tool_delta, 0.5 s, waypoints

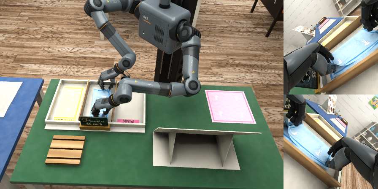R -171 977 935, -14 99 -2, -98 -14 -11, 22, tips 17 28 123, 25 66 125, 6 66 125, -14 66 121. L -176 980 748, -12 99 1, 99 12 -6, 22, tips 17 -27 124, 25 -66 125, 6 -66 125, -14 -67 121. Base. Camera 1825, 3 74 67, 100 -4 0

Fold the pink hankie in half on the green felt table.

R482541407515501487501t500500500i500501500m500500500r500500500 L506500401485499483499t500500500i500500500m500500500r500500500 B500500500
